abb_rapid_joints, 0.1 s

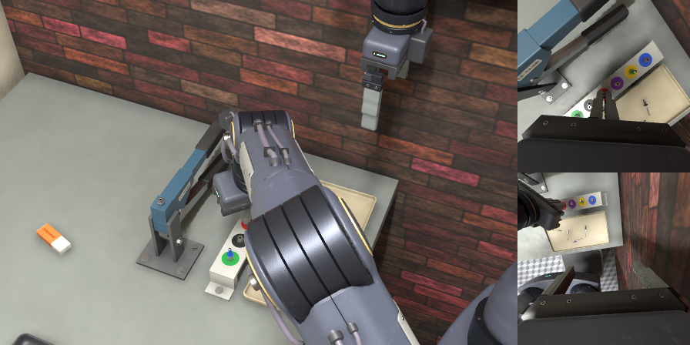R joints -3 -4 3 98 -20 88 8, 349 -278 1032, 0 0 -100, 0 -100 0, 110. L joints -34 54 9 78 -29 50 16, 495 -143 838, 19 -17 -97, -65 -76 0, 4. Torso joints 400. Camera 151 464 1688, 32 -60 -74, -89 -46 -2
T_ROB_R: MoveAbsJ [-3.3,-3.7,3.1,98.2,-19.7,88.0,7.6], vmax, fine, tool0;
T_ROB_R: g_MoveTo 110.0;
T_ROB_L: MoveAbsJ [-34.4,54.3,8.7,77.5,-29.3,50.0,16.0], vmax, fine, tool0;
T_ROB_L: g_MoveTo 3.5;
Set_torso [399.8];

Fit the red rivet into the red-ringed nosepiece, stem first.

T_ROB_L: g_MoveTo 17.5;
